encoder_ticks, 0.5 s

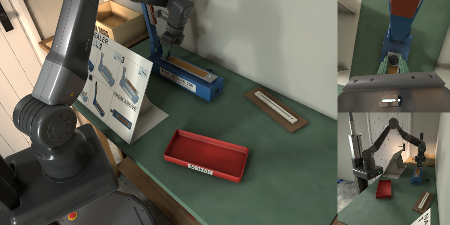R joints -28 52 66 22 66 -105, 573 286 103, -19 28 -94, 84 55 -1, 27. Torso joints 482. Base. Camera 144 -604 736, 29 64 -71, 87 -48 -7
1733,2638,2795,2294,2802,853,27,482,0,0,2048

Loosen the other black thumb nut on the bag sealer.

1733,2632,2806,2300,2782,870,37,482,0,0,2048
